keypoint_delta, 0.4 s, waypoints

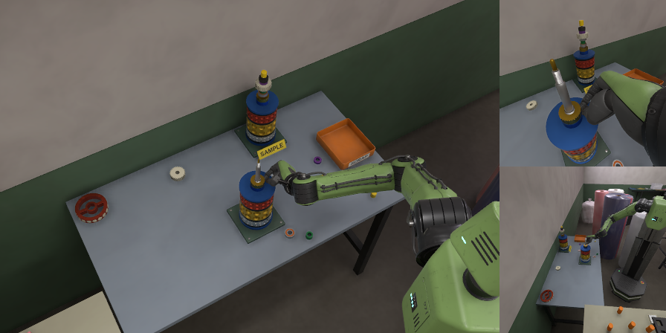R 73 1360 922, -60 79 14, 25 2 97, 0, tips 10 52 116, 16 55 123, 7 45 63, -10 42 57. Base. Camera 1590, 1 81 58, 100 -2 0

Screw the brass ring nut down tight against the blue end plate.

R491500498490497464504499528t503461506i500527504m499499510r500498509 B500500500
